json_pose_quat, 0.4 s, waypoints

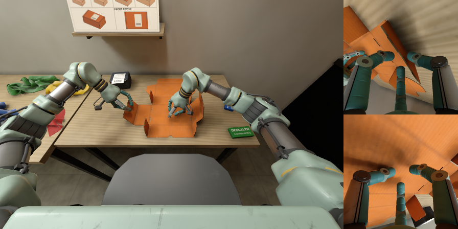R 525 -3 22, 1 37 -93, 0 93 37, 33, tips 0 -20 144, 23 14 147, -23 13 146. L 532 236 64, 0 -51 -86, 0 86 -51, 28, tips 0 23 146, 19 -11 146, -19 -11 147. Base. Head 0 50. Camera 101 1 518, 64 0 -77, 0 -100 0
{"right": {"position": [0.525, -0.003, 0.022], "rotation": [0.003, 0.001, 0.982, 0.188], "gripper": 0.033, "thumb": [0.000, -0.020, 0.144], "index": [0.023, 0.014, 0.147], "middle": [-0.023, 0.013, 0.146]}, "left": {"position": [0.532, 0.236, 0.064], "rotation": [0.001, 0.002, 0.964, -0.265], "gripper": 0.028, "thumb": [0.000, 0.023, 0.146], "index": [0.019, -0.011, 0.146], "middle": [-0.019, -0.011, 0.147]}, "base": [0.000, 0.000, 0.000], "head": [-0.001, 0.873]}

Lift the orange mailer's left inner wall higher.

{"right": {"position": [0.525, -0.004, 0.009], "rotation": [0.000, 0.001, 0.982, 0.189], "gripper": 0.040, "thumb": [0.000, -0.032, 0.148], "index": [0.024, 0.014, 0.147], "middle": [-0.024, 0.013, 0.147]}, "left": {"position": [0.533, 0.234, 0.057], "rotation": [0.001, 0.001, 0.964, -0.264], "gripper": 0.016, "thumb": [0.000, 0.016, 0.146], "index": [0.013, -0.007, 0.146], "middle": [-0.013, -0.008, 0.147]}, "base": [0.000, 0.000, 0.001]}
